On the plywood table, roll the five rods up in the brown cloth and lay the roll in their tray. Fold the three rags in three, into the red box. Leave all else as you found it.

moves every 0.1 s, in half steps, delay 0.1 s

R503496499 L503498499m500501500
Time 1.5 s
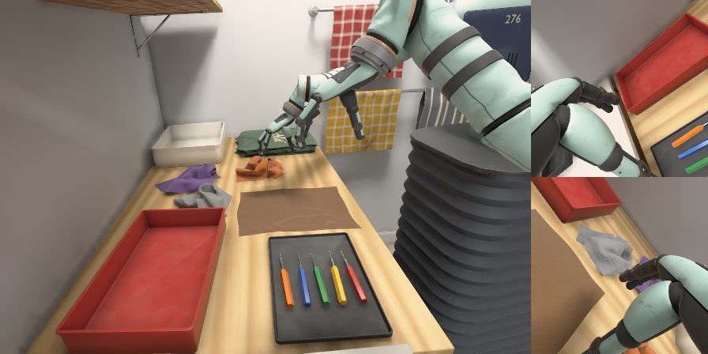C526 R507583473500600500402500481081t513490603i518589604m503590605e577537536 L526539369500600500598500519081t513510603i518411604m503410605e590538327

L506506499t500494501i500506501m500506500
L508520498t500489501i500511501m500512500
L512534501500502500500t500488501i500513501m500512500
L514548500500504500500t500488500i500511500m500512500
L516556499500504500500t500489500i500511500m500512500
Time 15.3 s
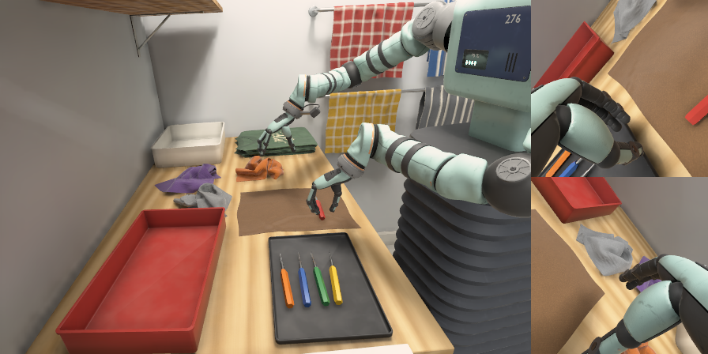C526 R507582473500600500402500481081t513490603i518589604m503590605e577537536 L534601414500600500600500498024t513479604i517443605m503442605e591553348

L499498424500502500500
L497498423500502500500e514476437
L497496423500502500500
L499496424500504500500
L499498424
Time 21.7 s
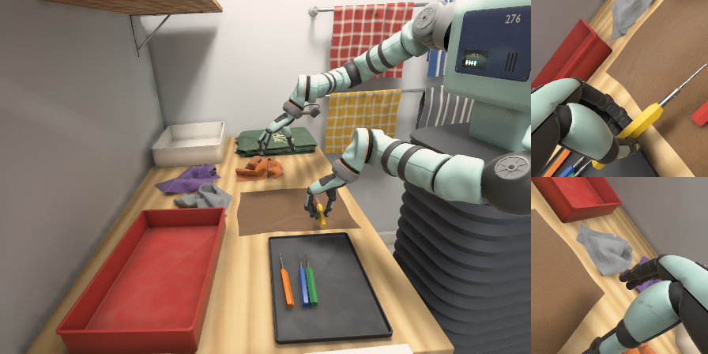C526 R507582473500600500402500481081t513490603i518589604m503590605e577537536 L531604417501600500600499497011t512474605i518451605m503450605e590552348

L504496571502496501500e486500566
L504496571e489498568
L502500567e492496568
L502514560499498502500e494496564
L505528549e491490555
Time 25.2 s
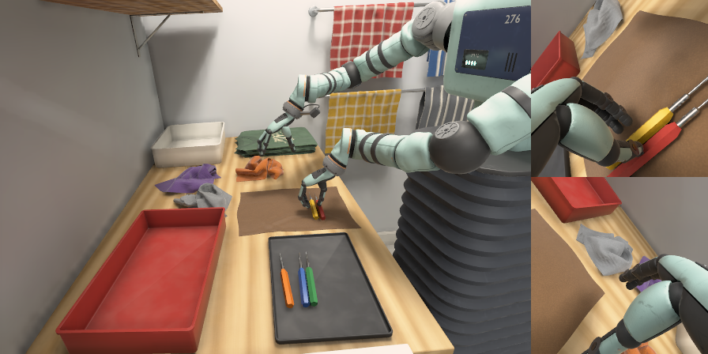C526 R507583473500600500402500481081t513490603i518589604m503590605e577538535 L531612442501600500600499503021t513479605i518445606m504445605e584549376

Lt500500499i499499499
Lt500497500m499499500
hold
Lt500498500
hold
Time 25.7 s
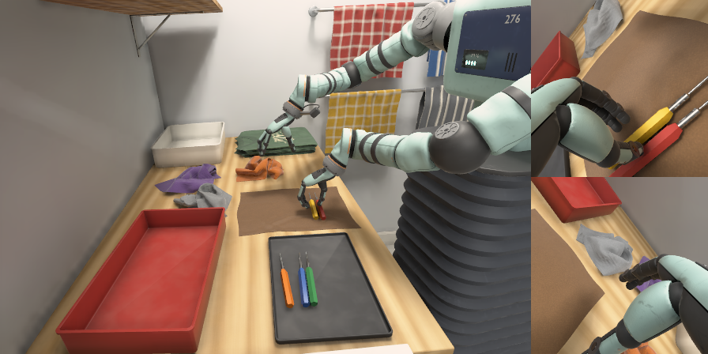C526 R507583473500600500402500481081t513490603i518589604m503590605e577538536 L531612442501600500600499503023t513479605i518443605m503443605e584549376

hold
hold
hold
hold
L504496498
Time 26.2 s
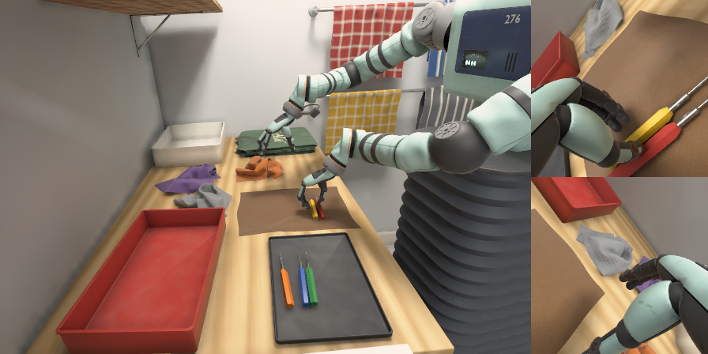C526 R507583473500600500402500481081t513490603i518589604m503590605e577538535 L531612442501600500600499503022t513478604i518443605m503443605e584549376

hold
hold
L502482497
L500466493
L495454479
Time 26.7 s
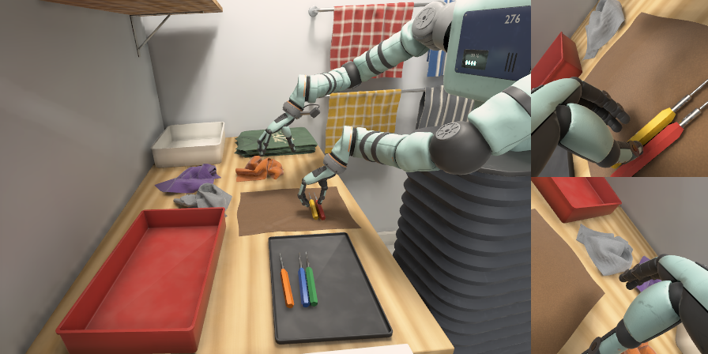C526 R507583473500600500402500481081t513490603i518589604m503590605e577538535 L531609441500600500600500503022t513478604i518443605m503443605e584549375

L490452462
L484468445500498500500
L479486432e492488445
L478494426e494486442
L478496426500498500500e499488446
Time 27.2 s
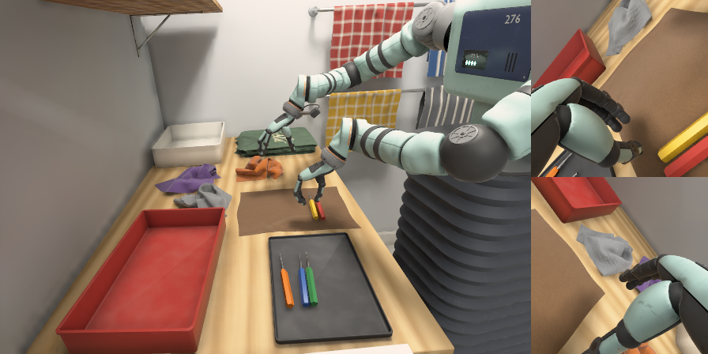C526 R507583473500600500402500481081t513490603i518589604m503590605e577538535 L526602428500600500600500504022t513478604i518443605m503443605e582546363

L480498428
L480498428
L478498426499498502500
L478498426
L478496426500498500500
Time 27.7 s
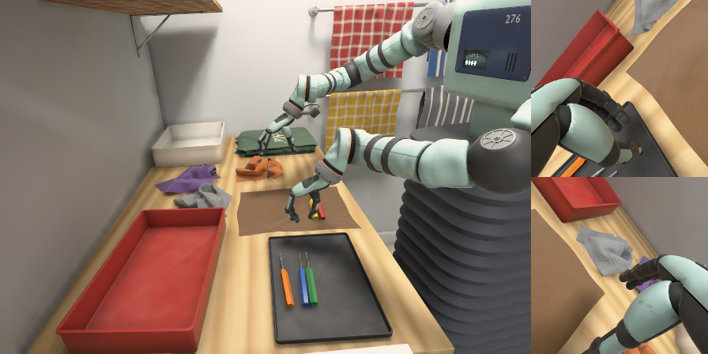C526 R507583473500600500402500481081t513490603i518589604m503590605e577537536 L519602408500600500600500506022t513478604i518443605m503443605e583543348

L478496426e502480458
L480498428500498500500e503478461
L478498426
L478496426
L480498428500498500500
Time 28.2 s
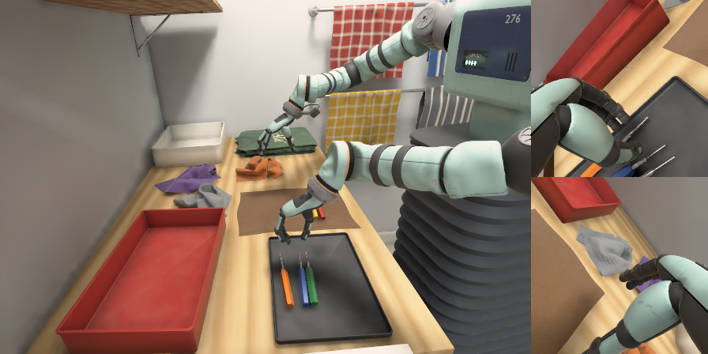C526 R507583473500600500402500481081t513490603i518589604m503590605e577537536 L513602387500600500600500507022t513478604i518443605m503443605e585539336

L480498428
L480502430
L482518441
L487536455499498502500
L494538474
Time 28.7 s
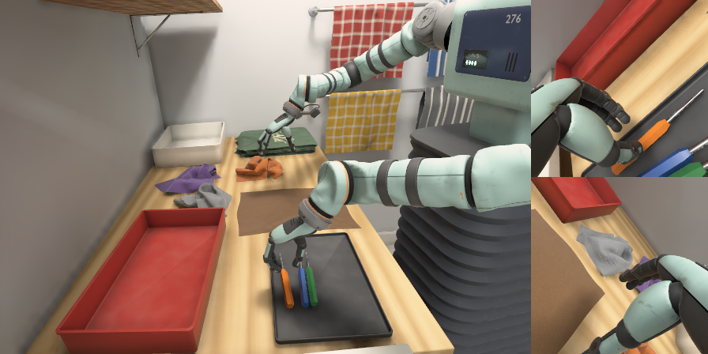C526 R507583473500600500402500481081t513490603i518589604m503590605e577537536 L507605369500600500600500508022t513478604i518443605m503443605e587536329

L500530493e496510512
L503516499
hold
hold
hold
L503500499t500499500i500501500m500501500
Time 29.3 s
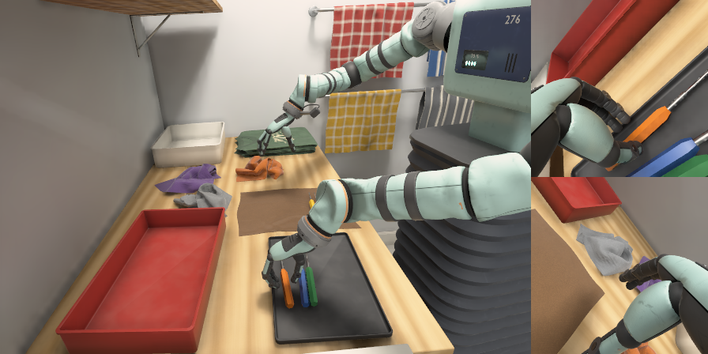C526 R507583473500600500402500481081t513490603i518589604m503590605e577538536 L506611367500600500600500509022t513478604i518443605m503443605e587538331

L503504499t500496499m500502499
L502506501t500499500m500501500
L502506501503500499500
L502508501
L503508499
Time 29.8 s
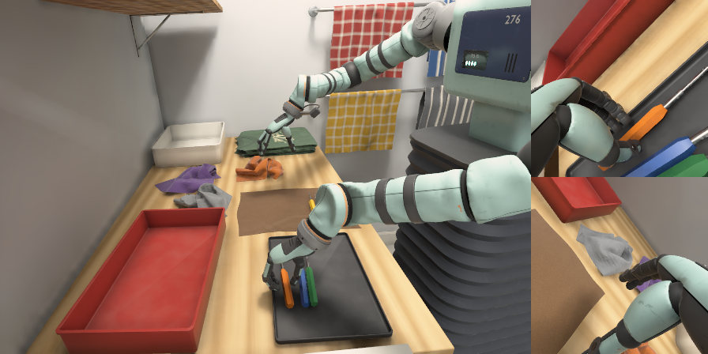C526 R507583473500600500402500481081t513490603i518589604m503590605e577538536 L506613367500600501600500509020t513477604i517444605m503444605e587539332

L503504499
L503502499
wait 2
L502498501
hold
Lt500498500i500501500m500502500
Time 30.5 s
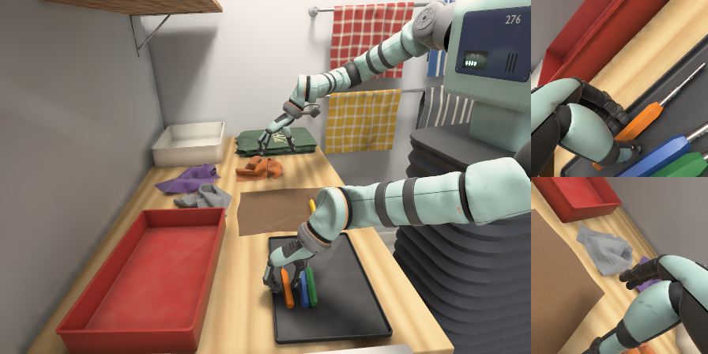C526 R507583473500600500402500481081t513490603i518589604m503590605e577538536 L506615368500600501600500509020t513477604i517444605m503445605e587540333

Lt500496500i500504500m500505500
Lt500496500
Lt500496500i500504500m500505500
Lt500501500i500504500m501500500
Lm500499500
Lt500496499i501500500m500502499
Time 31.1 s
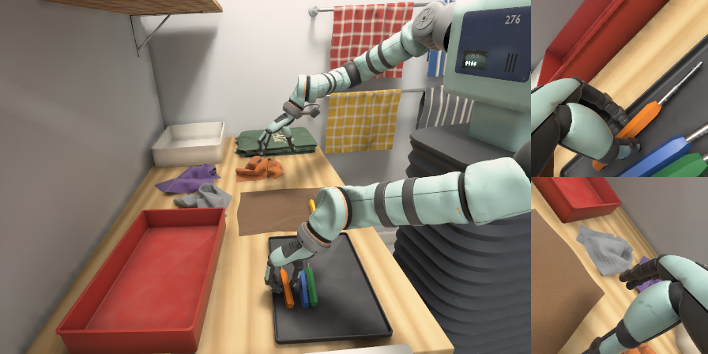C526 R507583473500600500402500481081t513490603i518589604m503590605e577538536 L506615368500600501600500509014t513475605i517448605m503449606e587540333

Lt500491498i500501499m500504499
Lt501487496i500504498m500505498
Lt501489497i499505498
hold
Li500506498
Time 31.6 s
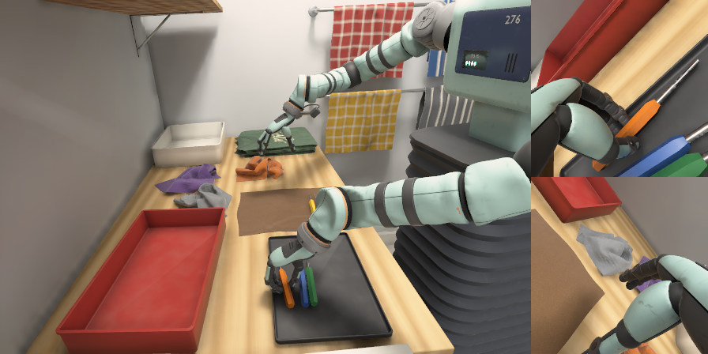C526 R507583473500600500402500481081t513490603i518589604m503590605e577538536 L506615368500600501600500509011t513473604i518448605m503449605e587540333

hold
hold
hold
hold
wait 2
L503480499
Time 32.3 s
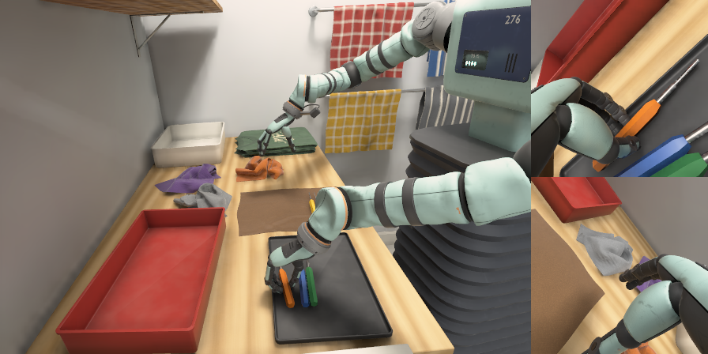C526 R507583473500600500402500481081t513490603i518589604m503590605e577538536 L506615368500600501600500509011t513473604i518449605m503449605e587540333

L504460501
L506446509
L509442526
L514458546500502500500
L517478563e486498520
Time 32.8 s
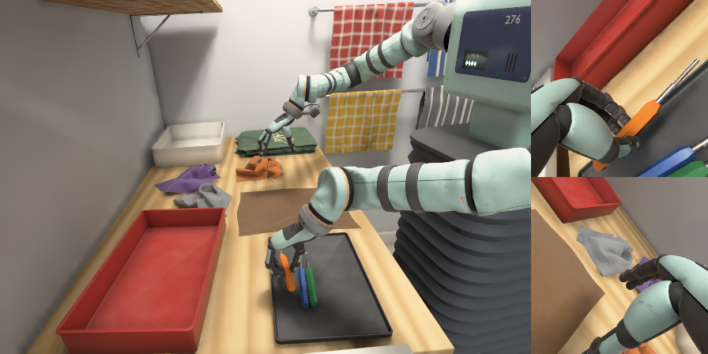C526 R507583473500600500402500481081t513490603i518589604m503590605e577538536 L507605371500600501600500509011t513473604i518449605m503449605e587536329

L520490572500502500500
L522494571498502499500t499491497
L523498572498502499500
L523498572500504500500
L522496571
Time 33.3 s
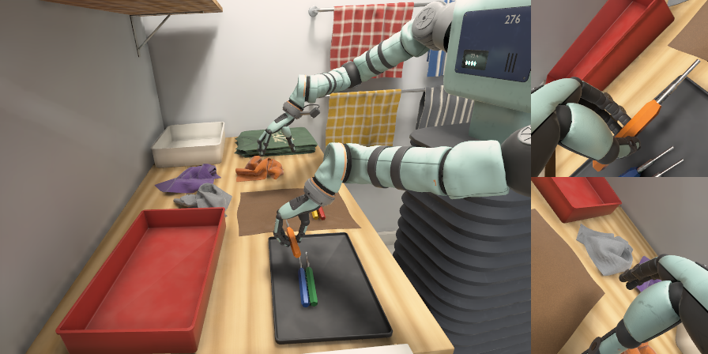C526 R507583473500600500402500481081t513490603i518589604m503590605e577538536 L512602390500600500600500507011t513473604i518449605m503449605e584539337

L522496571
L522496571500502500500e489508548
L522496571e489506548
L522496571500502500500e492508550
L522498571e494510551
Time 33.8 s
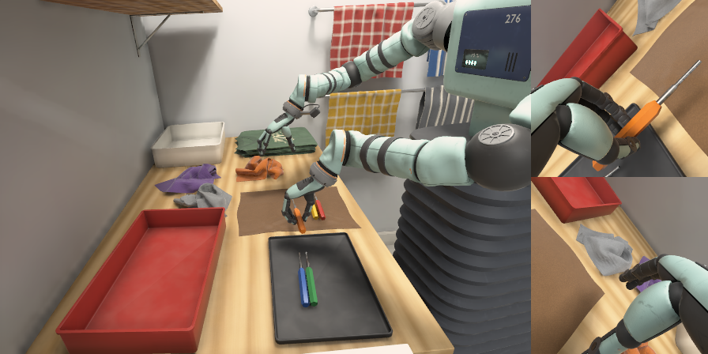C526 R507582473500600500402500481081t513490603i518589604m503590605e577537536 L518602410500600500600500505011t513473604i518449605m503449605e581542350

L522496571502502501500e494508554
L522496571502504501500e496506555
L522496571
L521500568500502500500
L520512562500502500500t501491498i499505499m501505498
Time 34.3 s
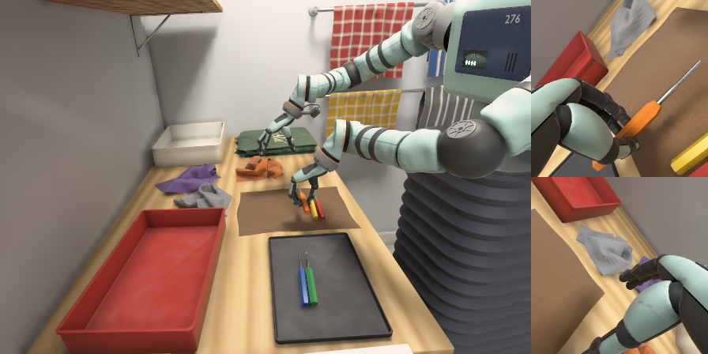C526 R507583473500600500402500481081t513490603i518589604m503590605e577537536 L523602430500600500600500502011t513473604i518449605m503449605e580545365

L518526551
L512530528e499494536
L505528506e490486518
L501514498
hold
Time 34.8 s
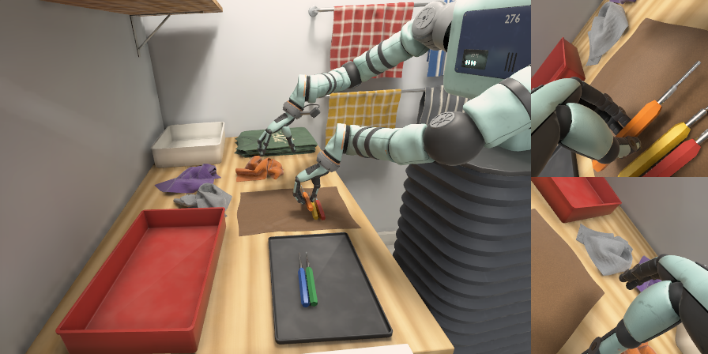C526 R507583473500600500402500481081t513490603i518589604m503590605e577537535 L526609442500600500600500502011t513474605i517449605m504450605e581544377

hold
hold
L504502498500504500500
L506506499500506500500e493492500
L506504499500506500500e493490500
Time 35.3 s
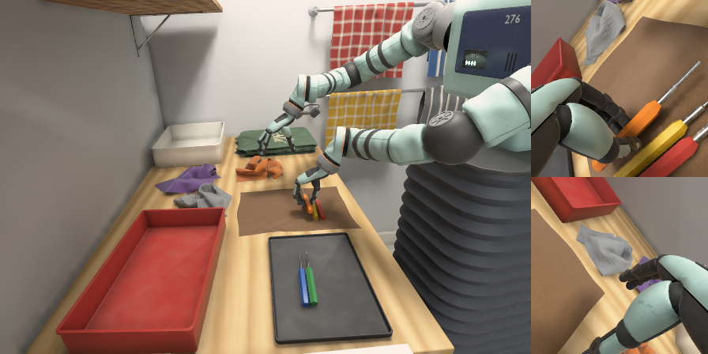C526 R507583473500600500402500481081t513490603i518589604m503590605e577538536 L526611442500600500600500500011t513474605i517449605m504450605e581544377

L504504498500506500500
hold
hold
hold
L503496499m500504499
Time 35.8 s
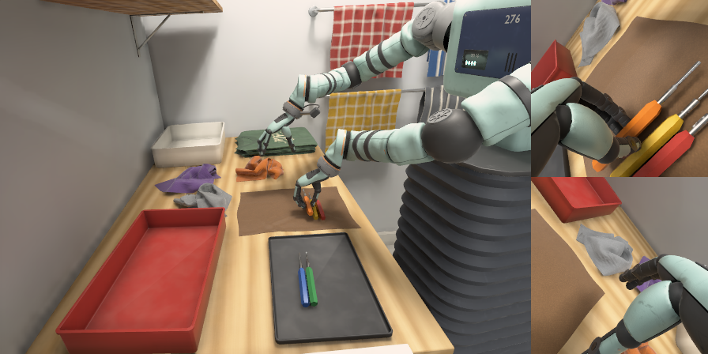C526 R507583473500600500402500481081t513490603i518589604m503590605e577538536 L527612442500600500600500497011t513474605i517449605m504450605e580543376

Lt500496499i500502499m500502499
Lt500501500i500499500m500499500
Lt500501500
Lt500502500i500498500m500498500
Lt500502500i500498500m500498500
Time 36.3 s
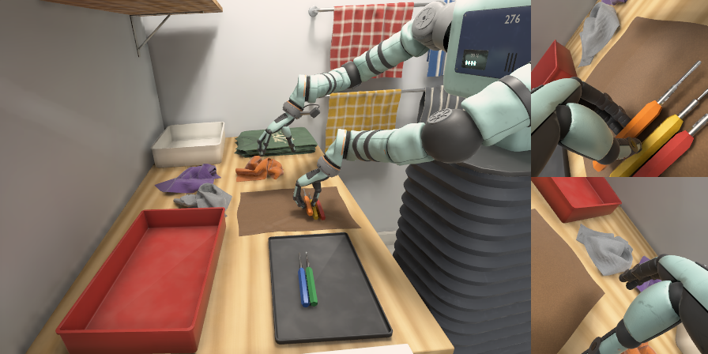C526 R507583473500600500402500481081t513490603i518589604m503590605e577538536 L527612442500600500600500497015t513475605i517448605m504448606e580543376

Lt500503500i500497500m500497500
Lt500502500m500496500
Li500498500m500497500
hold
hold
hold
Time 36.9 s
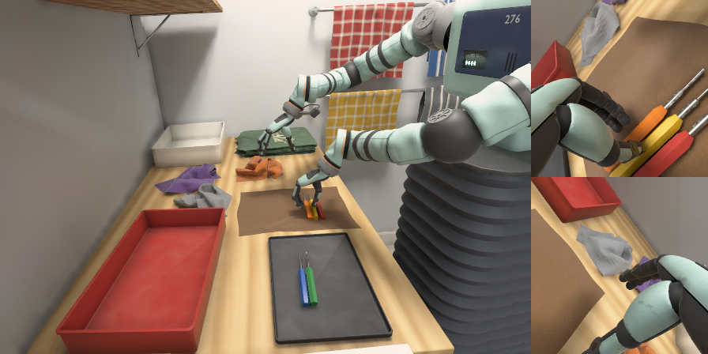C526 R507583473500600500402500481081t513490603i518589604m503590605e577538536 L527612442500600500600500497021t513478605i517444605m504444606e580543376

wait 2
L501480498t500503500i500496500m500497500
L502460494t500509500i500491500m500491500
L499450480t500510500i500490500m500490500
L498452464
L495468443e491486443
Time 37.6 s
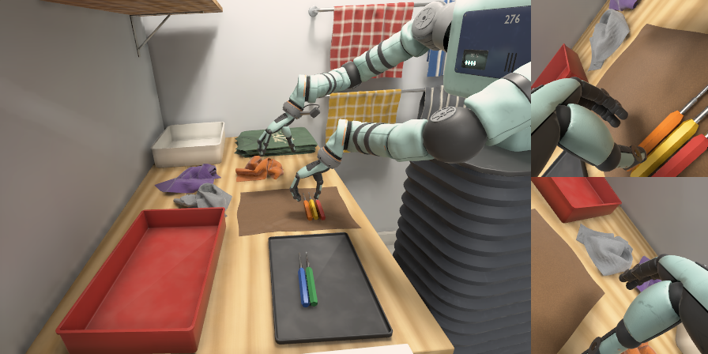C526 R507583473500600500402500481081t513490603i518589604m503590605e577538536 L526604439500600500600500497038t513486605i517435605m504435606e578542372

L493486429e496488436
L492494427e500490437
L492498427500500500500e504492437
L492498427e508490440
L492498427e509488441
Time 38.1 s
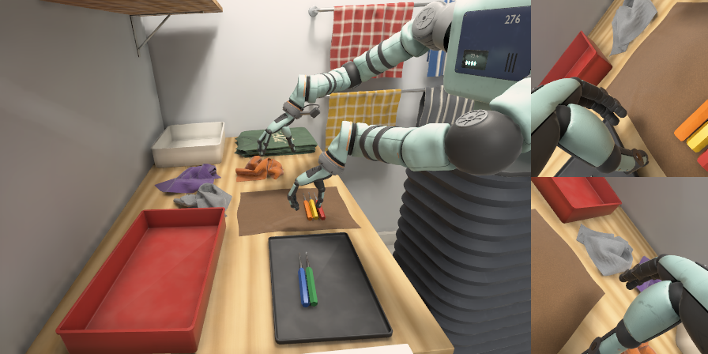C526 R507583473500600500402500481081t513490603i518589604m503590605e577538536 L524601420500600500600500496042t513488605i517433605m504433606e578539354

L492498427e512488445
L494498425e513486446
L494496425
L492498427
L492498427500502500500
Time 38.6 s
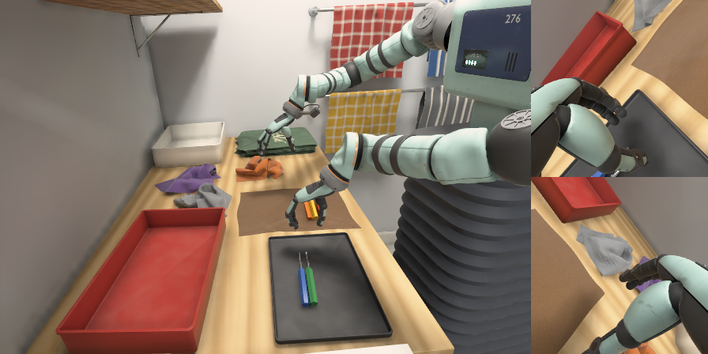C526 R507583473500600500402500481081t513490603i518589604m503590605e577537536 L521601399500600500600500496042t513488605i517433605m504433606e581535338

L492498427
L492498427
L492498427e516478460
L492500427e515476464
L493506429
